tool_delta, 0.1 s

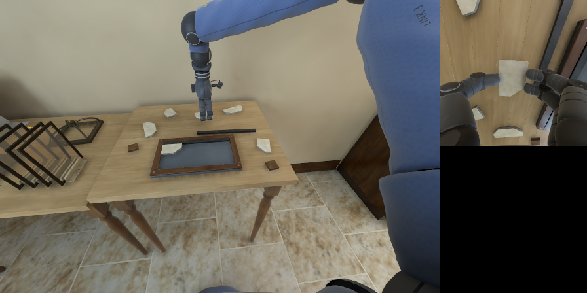R -74 426 683, -1 100 3, 19 3 -98, 45, tips 0 -36 160, 15 31 160, -15 31 160. Base. Head -6 43. Camera 484, 0 68 73, 100 0 0

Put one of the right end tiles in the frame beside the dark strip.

R513556497500500503485t500507497i500495498m500495498 B500500500
